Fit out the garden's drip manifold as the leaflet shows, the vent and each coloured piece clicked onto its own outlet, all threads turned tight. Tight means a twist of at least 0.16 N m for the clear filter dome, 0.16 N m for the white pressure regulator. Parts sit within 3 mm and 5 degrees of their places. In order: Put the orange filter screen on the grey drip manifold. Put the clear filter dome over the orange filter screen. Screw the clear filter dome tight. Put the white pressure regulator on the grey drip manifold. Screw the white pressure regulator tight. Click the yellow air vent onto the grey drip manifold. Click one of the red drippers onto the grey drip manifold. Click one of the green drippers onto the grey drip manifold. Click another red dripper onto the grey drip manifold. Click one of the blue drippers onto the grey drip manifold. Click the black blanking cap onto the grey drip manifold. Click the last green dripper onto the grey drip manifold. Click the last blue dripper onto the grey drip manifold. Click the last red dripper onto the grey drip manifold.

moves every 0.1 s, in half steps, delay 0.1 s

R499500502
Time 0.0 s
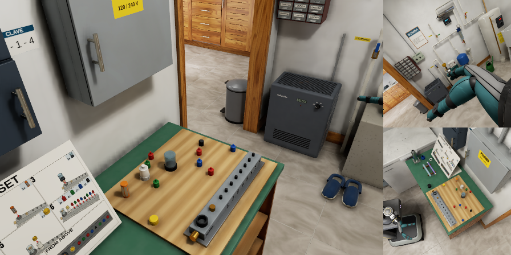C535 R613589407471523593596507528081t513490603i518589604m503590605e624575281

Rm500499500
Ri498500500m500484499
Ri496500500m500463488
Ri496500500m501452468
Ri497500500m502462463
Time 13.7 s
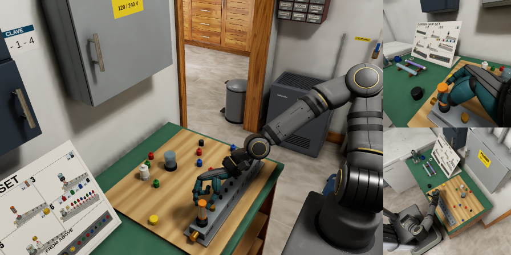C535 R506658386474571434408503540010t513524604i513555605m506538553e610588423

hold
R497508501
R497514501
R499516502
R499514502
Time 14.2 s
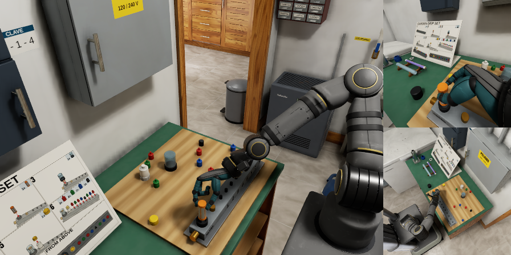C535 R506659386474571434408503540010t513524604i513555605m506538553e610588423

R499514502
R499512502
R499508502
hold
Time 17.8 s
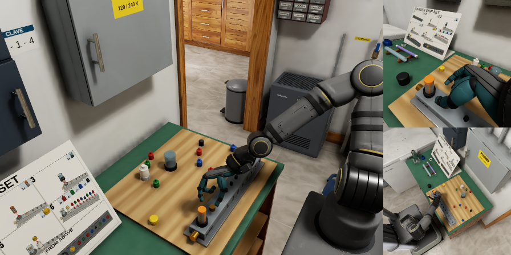C535 R512664397481584450408503540021t513516604i513562605m506536562e611582416

R462490608537498489500
R446490610534500490500
R438492609532500491500
R429492603527500491500
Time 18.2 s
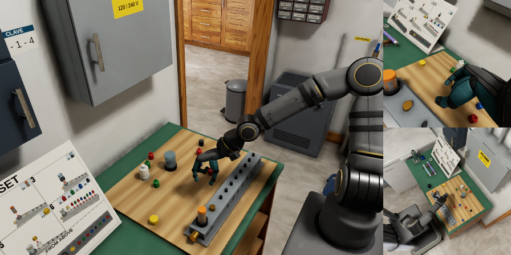C535 R507663417488595471408501539021t513516604i513562605m506536562e604579413

R424494601525500491500
R420494600523502492500
R421496598523500492500
R425496593520500493500
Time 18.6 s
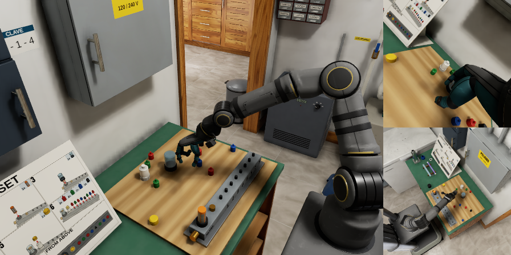C535 R493661436495599486408501539021t513516604i513562605m506536562e590583417

R430498584517500494500
R444498566515502495500
R459500549512502496500
R477500525
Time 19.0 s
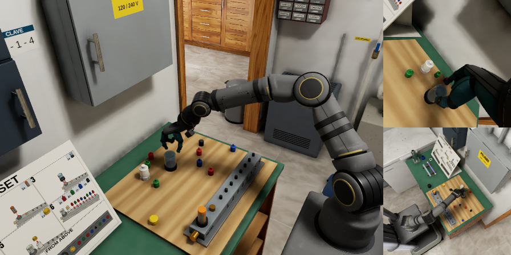C535 R481661453500600497408501539021t513516604i513562605m506536562e578592422

hold
hold
R500500500
hold
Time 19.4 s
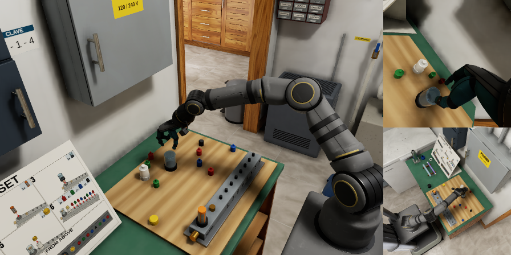C535 R478661456500600500408500540021t513516604i513562605m506536562e574595422

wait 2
Ri500502501m500500501
Rt500494502i501508502m499501510
Rt500484501i503517501m498512529
Rt500477500i504520500m498531540
Rt500479498i504519498m498549533
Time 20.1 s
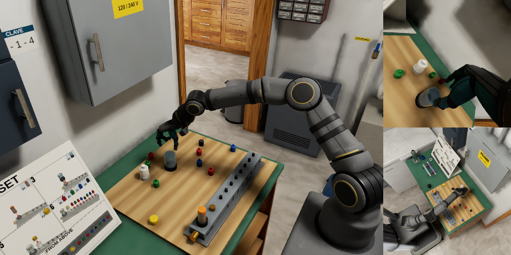C535 R478661456500600500408500540037t513507606i514574607m504539581e574595422

Rm500539516
Rm500527503
Rm500512499
hold
